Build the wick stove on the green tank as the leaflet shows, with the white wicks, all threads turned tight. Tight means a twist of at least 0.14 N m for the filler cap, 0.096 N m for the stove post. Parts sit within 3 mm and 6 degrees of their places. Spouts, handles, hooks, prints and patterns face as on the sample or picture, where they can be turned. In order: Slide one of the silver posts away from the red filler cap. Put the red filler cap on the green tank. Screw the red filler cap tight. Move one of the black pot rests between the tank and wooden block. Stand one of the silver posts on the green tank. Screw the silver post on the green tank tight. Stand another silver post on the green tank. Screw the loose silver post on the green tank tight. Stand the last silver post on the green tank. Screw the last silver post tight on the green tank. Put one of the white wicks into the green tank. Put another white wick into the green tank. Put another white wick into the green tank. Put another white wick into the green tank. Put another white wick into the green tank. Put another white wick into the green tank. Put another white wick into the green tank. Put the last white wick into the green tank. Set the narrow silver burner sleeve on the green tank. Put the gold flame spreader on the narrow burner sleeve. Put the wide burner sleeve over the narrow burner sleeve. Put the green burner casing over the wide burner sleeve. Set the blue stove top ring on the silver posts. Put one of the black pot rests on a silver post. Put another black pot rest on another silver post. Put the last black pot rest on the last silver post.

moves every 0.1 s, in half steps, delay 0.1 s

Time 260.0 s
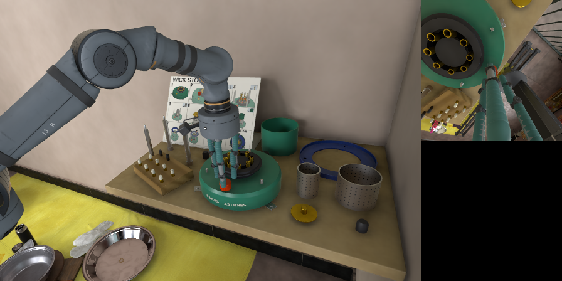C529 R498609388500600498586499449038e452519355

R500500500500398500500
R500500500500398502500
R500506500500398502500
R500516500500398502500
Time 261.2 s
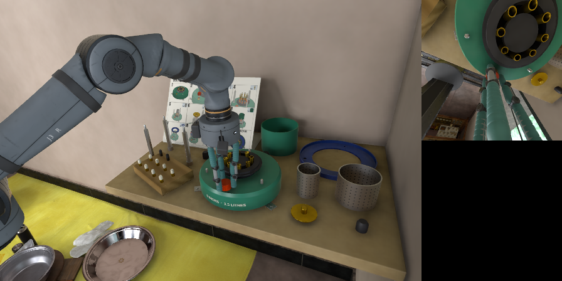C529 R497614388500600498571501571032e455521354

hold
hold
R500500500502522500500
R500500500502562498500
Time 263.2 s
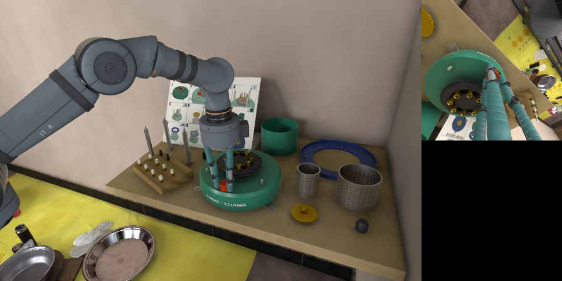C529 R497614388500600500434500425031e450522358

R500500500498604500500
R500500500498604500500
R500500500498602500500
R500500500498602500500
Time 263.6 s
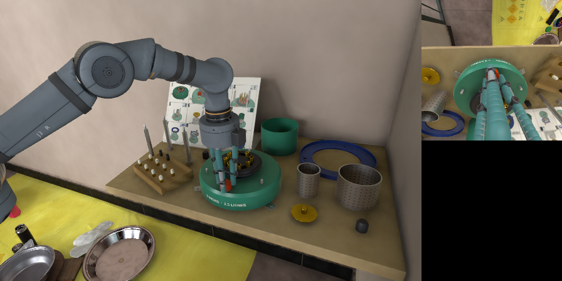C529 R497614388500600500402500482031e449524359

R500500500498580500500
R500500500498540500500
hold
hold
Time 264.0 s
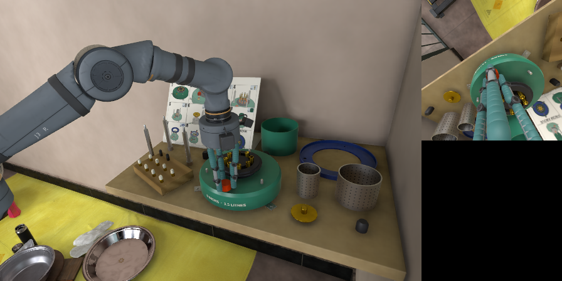C529 R497615388500600500404500528031e448525360

R500500500498500500510
R500500500498500500508
hold
hold
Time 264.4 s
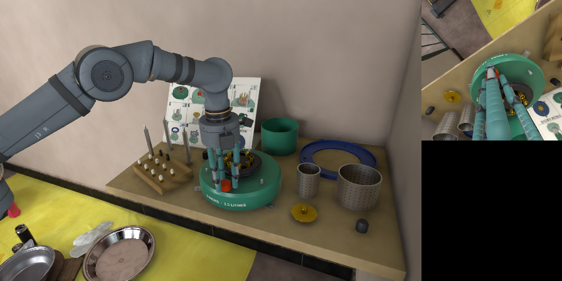C529 R498614388500600499404501528039e448525360

R500500500500496500500
R500490500500478500500
R500482500500456502500
R500476500500430502500
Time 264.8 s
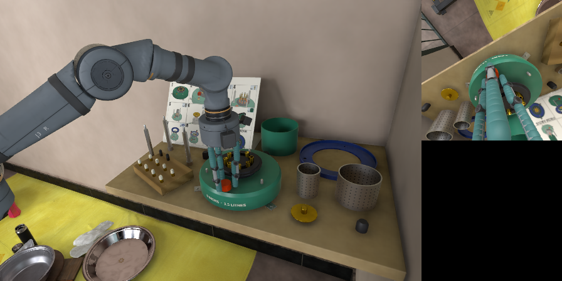C529 R497613388500600499401500511039e448524360

R500478500500408500500
R498486500500400500500
R498496500500398502500
R502500500500398502500
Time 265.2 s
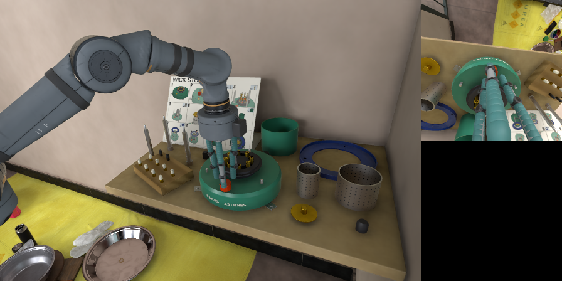C529 R497609388500600499412500452039e449521359

R502502500500398502500
R500500500500398500500
R498500500500398500500
R498500500500398502500
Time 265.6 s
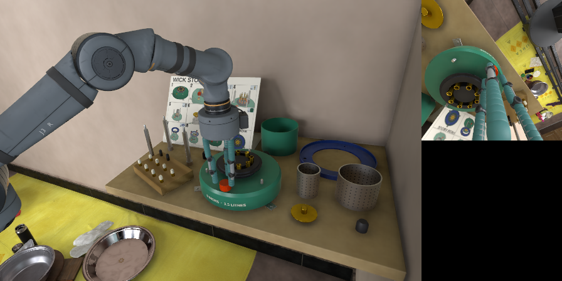C529 R497610388500600498479499402039e450519357

R502500500500398502500
R502500500500398502500
R500500500500398500500
R500500500500398500500
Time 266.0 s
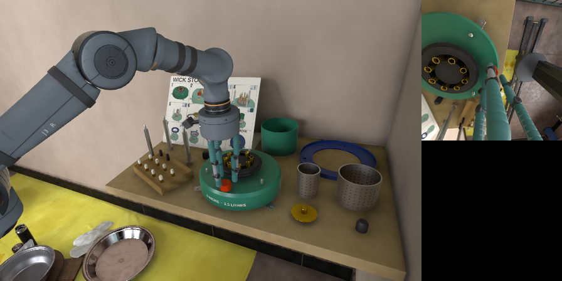C529 R498610388500600498544498410039e452519356

R498500500500398502500
R500500500500398502500
R500500498500398502500
R500500500500398502500
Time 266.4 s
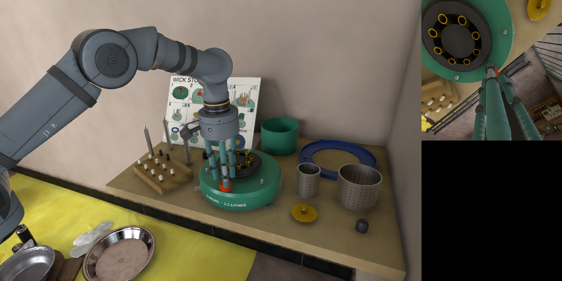C529 R497610388500600499597499475039e453519354

R500502500500398502500
R500510500500398500500
R500518500500402500500
R500522500500420502500
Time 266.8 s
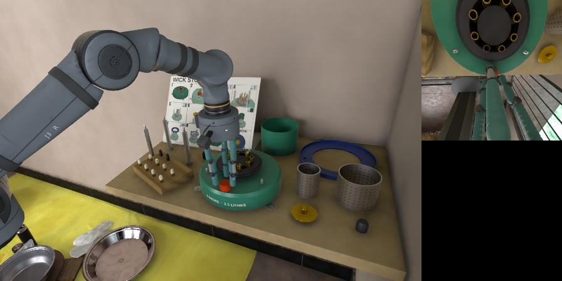C529 R497611388500600499592500540039e454519354

R500522500500442502484
R500514500500468500500
hold
hold
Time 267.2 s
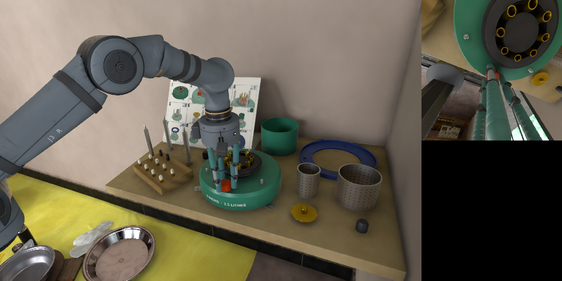C529 R498615388500600498571501570032e455521354

hold
hold
R500498500500508500500
R500498500500542500500
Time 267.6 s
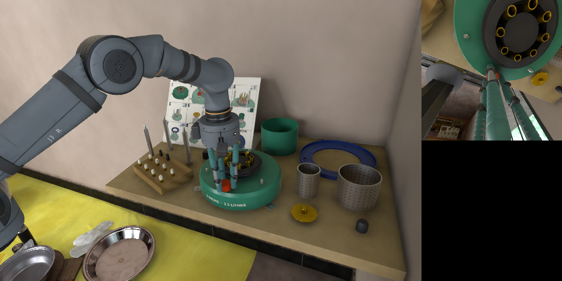C529 R498615388500600498572501569031e455521354

R500500500500580500500
R500500500500600498500
R500500500500604498500
R500500500500604498500
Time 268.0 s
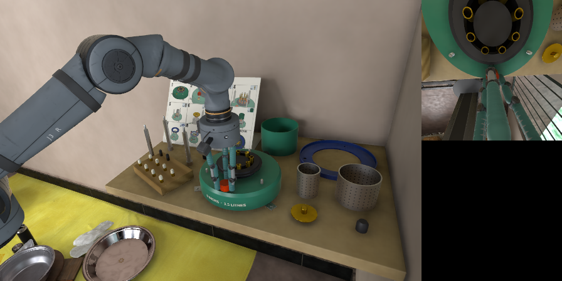C529 R498615388500600498600500508031e454521355

R500500500500602498500
R500500500500602498500
R500500500500604498500
R500500500500604498500
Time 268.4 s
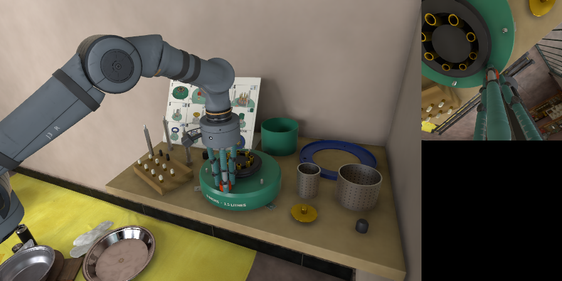C529 R497615388499600499577500436031e453521356

R500500500500604498500
R500500502500604498500
R500500502500602498500
R500500502498602498500
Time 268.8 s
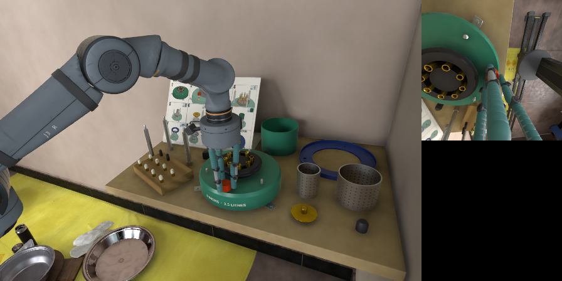C529 R497615388499600499521499402031e453521357

R500500502498604498500
R500500500498604498500
R500500500498604498500
R500500500498604498500
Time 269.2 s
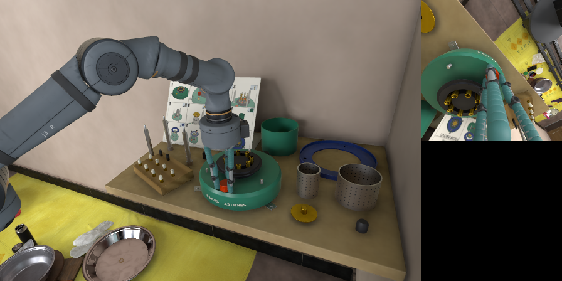C529 R497615388499600499447499415031e451522358

R500500502498602498500
R500500502498602498500
R500500500498598498500
R500500502498564498500
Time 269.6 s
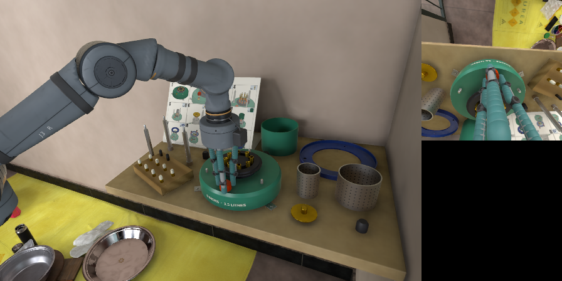C529 R497615388500600499402500480032e450524359

R500500500
R500500502500508500500
hold
hold
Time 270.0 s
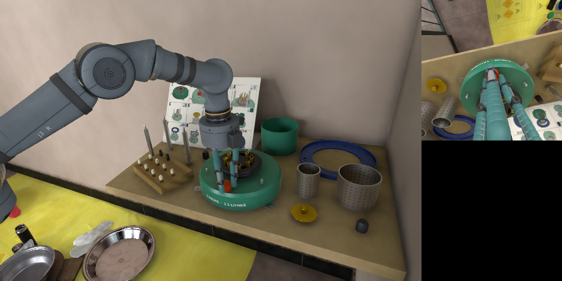C529 R497615388500600498400500492031e449524360

R500500502502502500510
R500500502502502500506
hold
hold
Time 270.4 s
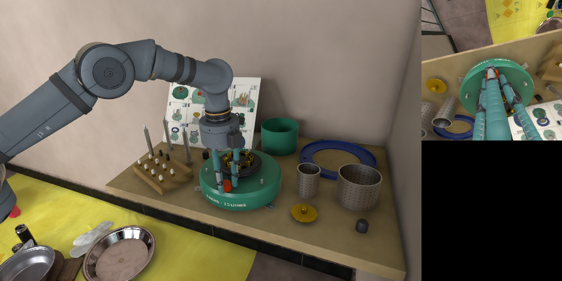C529 R497615388500600499400500493037e449524360

R502496498
R500484498
R500470500
R498456500
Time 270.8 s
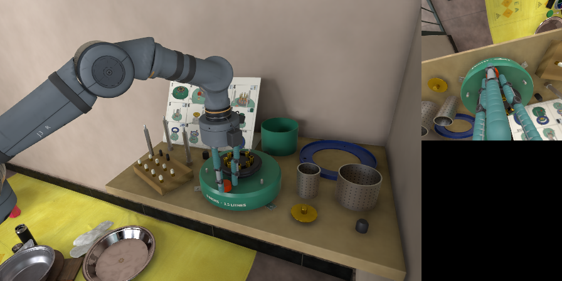C529 R497613388500600499400500493037e449523359

R500448498498500500500
R502452498
R500466500
R500484502
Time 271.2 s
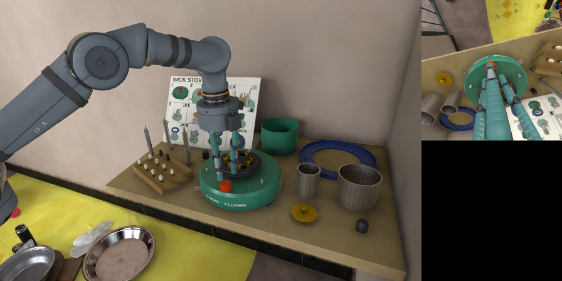C529 R497602388500600499400500494037e448519358

R500496500
hold
hold
B500497500
B500489500
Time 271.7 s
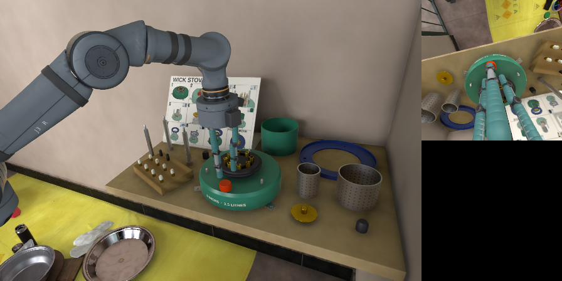C529 R497602388500600498400500494037e448519358

B500476500
B501463501
B501453501
B500445501
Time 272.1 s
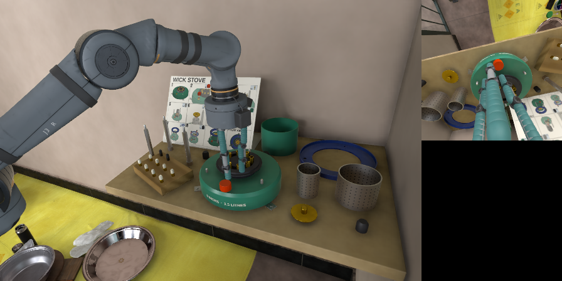C529 R505601385501600498400500493037e456519354

B501439501
B501436501
B500435501
B501438501
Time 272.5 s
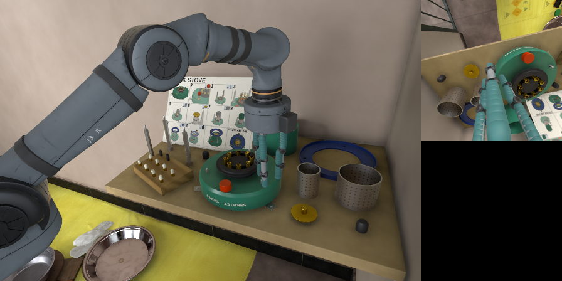C529 R528602374500600498400500493037e479519343

B501443501
B500450501
B500460501
B500471501
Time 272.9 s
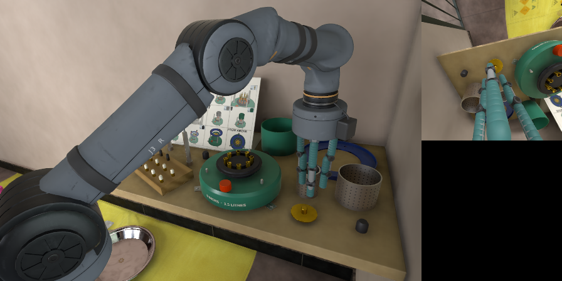C529 R553602362500600499400500493037e505519331

B500483500
hold
hold
hold
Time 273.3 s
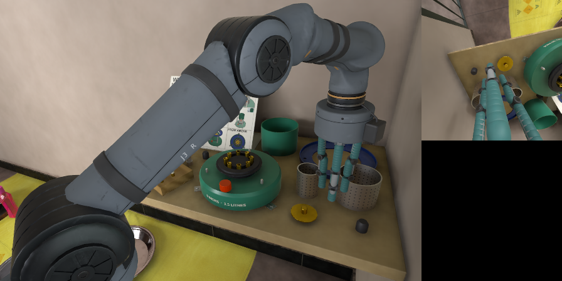C529 R558602359500600499400500493037e509519329

hold
hold
hold
hold
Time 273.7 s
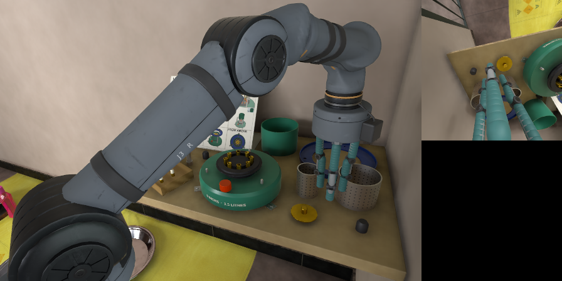C529 R558602360500600498400500493037e509519329

R495496520502496498500
R490494541507490495500
R483492566509482491500
R478490584512476487500
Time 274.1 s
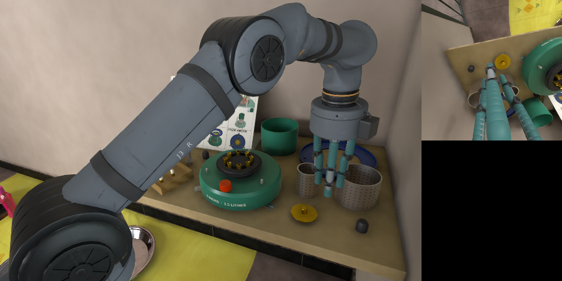C529 R557601364502600501401502489037e507519330

R478490598512474486500
R480494600512474486500
R480498602514472484500
R478500602515472482500
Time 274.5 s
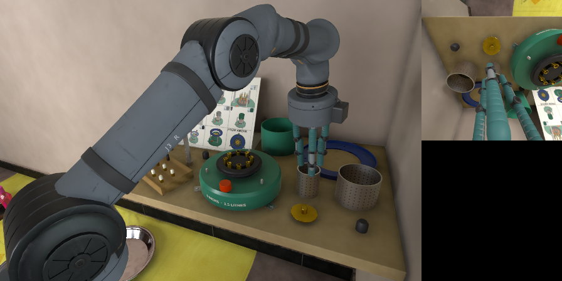C529 R553599383510599510405513472037e501520338

R476502602513472482500
R476506602513472482500
R476514598515472480500
R475520595515474480500
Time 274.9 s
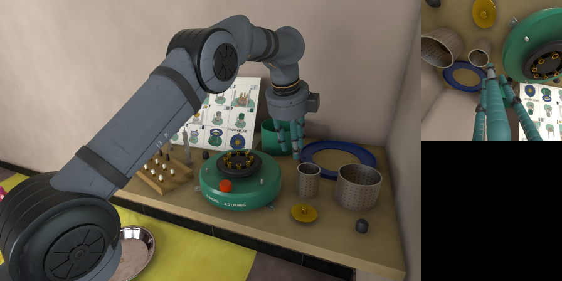C529 R548600405520596522415528454037e494523346

R473526593515474480500
R473534593513474478500
R474544587513476478500
R470550585513478478500
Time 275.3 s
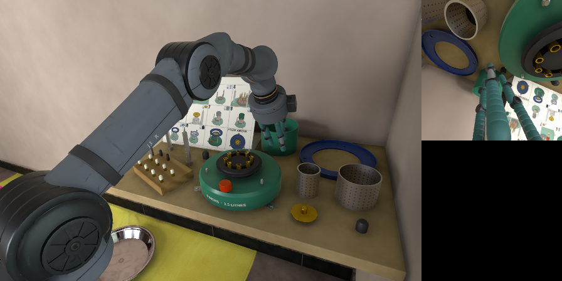C529 R542606425528589535431544442037e487528353

R474556573511480477500
R477558565509482479500
R485548548508486485500
R492534531505490491500
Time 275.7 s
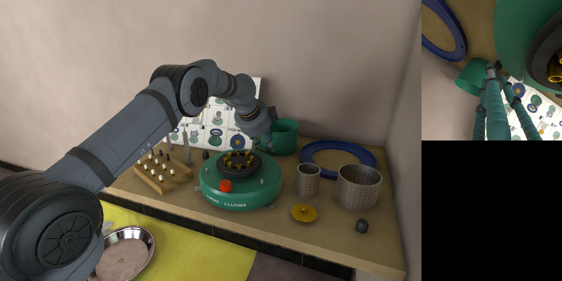C529 R536617441535582546449558437037e481538360

R498518512503496494500
hold
hold
hold
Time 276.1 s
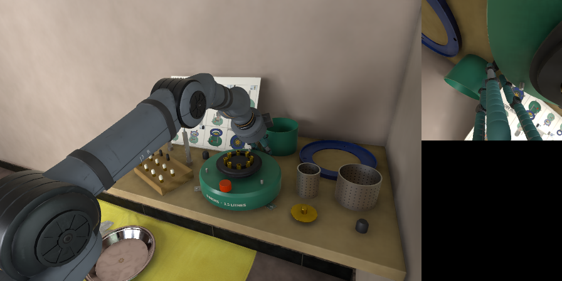C529 R535622446537579550454562436037e479543362

hold
hold
hold
R504500503
R505502505
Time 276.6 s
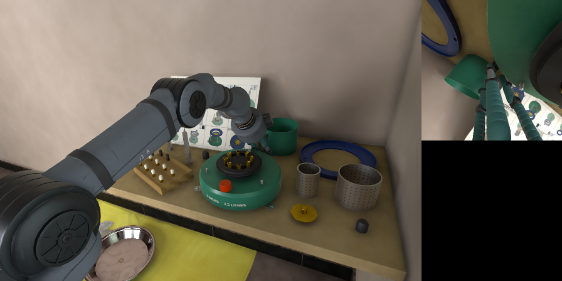C529 R535622446537579550454562436037e480544362

R507502507
R505502507502500500500
R505500507
R505502507
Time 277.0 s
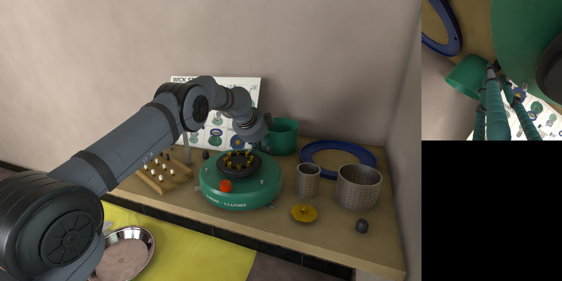C529 R536622447537579550454562436037e480546362

R505502507
R505502505
R505502505
R505502507
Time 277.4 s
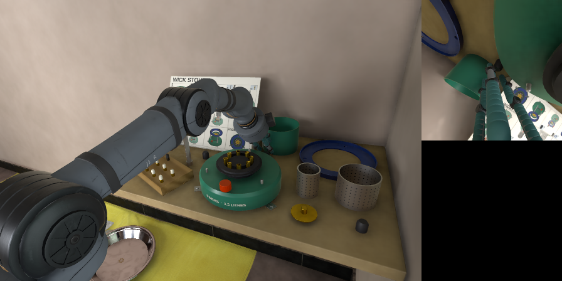C529 R538622448537578550454562436037e482548362

hold
R503502505
R502504502
R500504498
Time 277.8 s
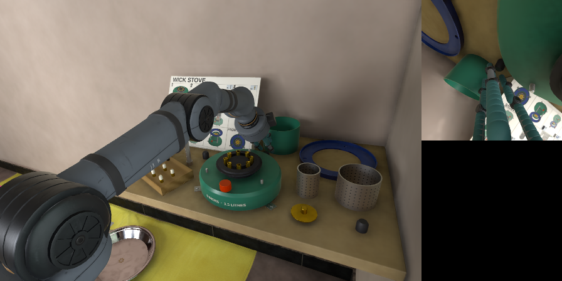C529 R538623449537578550454562437037e482552362

R498504498
R496504497
hold
hold
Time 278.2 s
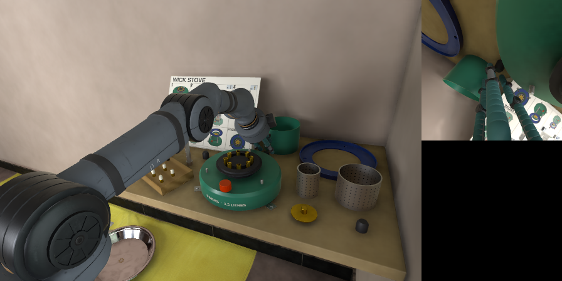C529 R538624448537578550454562437037e482551362

hold
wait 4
R500508500
R498514500
R498516500
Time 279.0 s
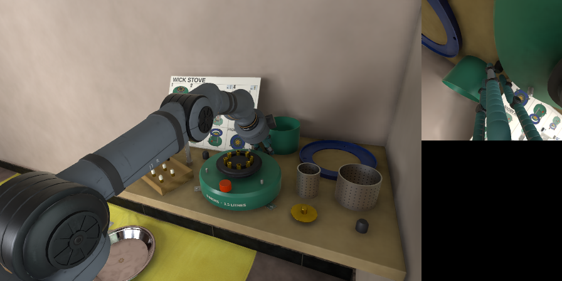C529 R538625448537578550454562436037e482551362

R500514502502500500484
R500510500
hold
R500500500
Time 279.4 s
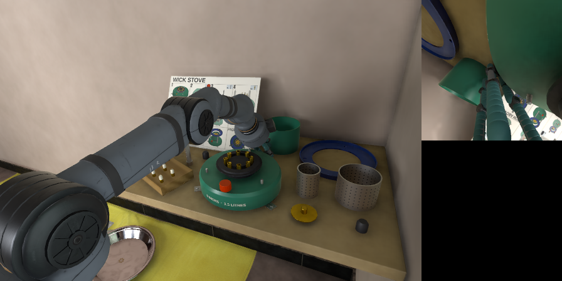C529 R538627448537578551454563437032e482553362

hold
hold
hold
hold
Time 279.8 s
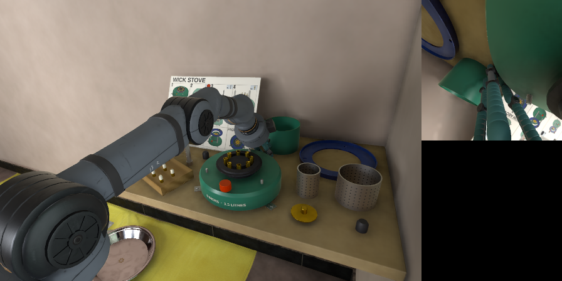C529 R538627448537578551454563437030e482553362

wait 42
R500496500
R500480500
R498460500498496498500
R486444498491484489500
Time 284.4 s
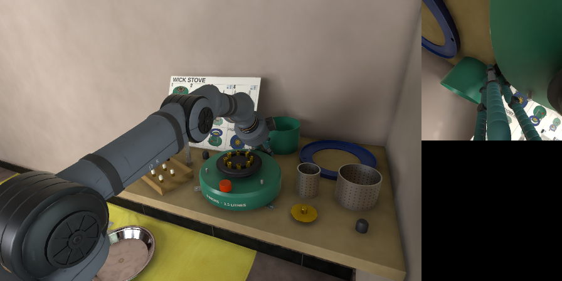C529 R538625449537578551455563437030e482552362

R472438498481468477500
R456438496469448463500
R447444493460432452500
R441452488455422445500
